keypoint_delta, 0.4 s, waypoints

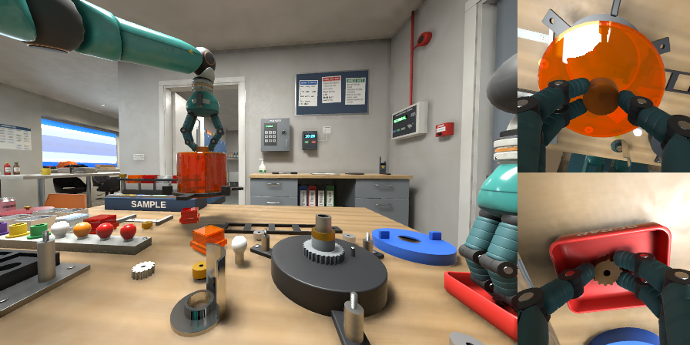R 298 141 181, 1 100 0, -98 1 20, 18, tips 0 -17 145, 12 17 146, -12 19 146. L -158 -62 496, 0 100 0, 100 0 6, 25, tips 0 21 145, 12 -21 146, -12 -23 147. Base. Camera 164, 0 3 100, 100 0 0

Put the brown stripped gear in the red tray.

R500500500504501499495501500t500498500i500501500m500502500 L500499500485500499515500501t500481492i500515495m500516495 B500500500
